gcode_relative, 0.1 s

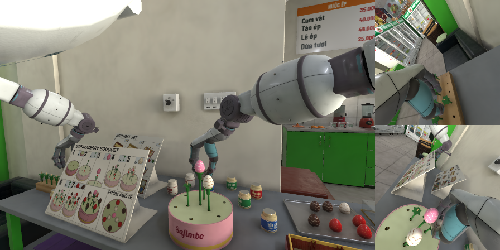R 640 -110 190, 2 1 -100, 37 93 2, 21, tips 21 36 153, 34 76 154, 9 78 153. L 663 659 132, -16 -5 -99, 26 -96 1, 31, tips 21 -32 153, 34 -84 155, 9 -84 155. Base. Camera 34 -296 417, 92 37 -9, 37 -93 -2

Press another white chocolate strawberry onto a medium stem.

T1 G91 G1 X-0.1 Y0.4 Z-2.4 A0.0 B0.0 C0.0 S6.1
T1 M100 (thumb) 0.0 1.0 0.0
T1 M100 (index) -0.9 -1.8 -0.3
T1 M100 (middle) -0.5 -1.2 -0.6
T2 G91 G1 X0.0 Y0.0 Z0.0 A0.0 B0.0 C0.0 S31.3
